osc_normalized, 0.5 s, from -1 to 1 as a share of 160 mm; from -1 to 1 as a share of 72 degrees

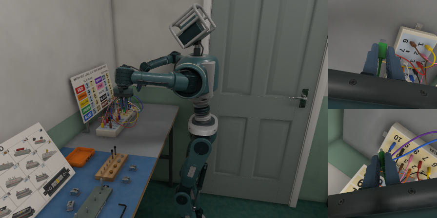R 489 -303 209, 38 -30 -88, -56 68 -47, 10. L 448 100 207, 0 3 -100, 100 1 0, 15. Base. Camera -80 1369 711, 20 -91 -36, -98 -21 0

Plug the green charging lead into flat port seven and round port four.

[0.623, 0.171, -0.135, 0.403, -0.129, -0.206, 1.00, 0.584, -0.250, -0.145, -0.378, -0.002, -0.004, 1.00, 0.000, 0.000, 0.000]
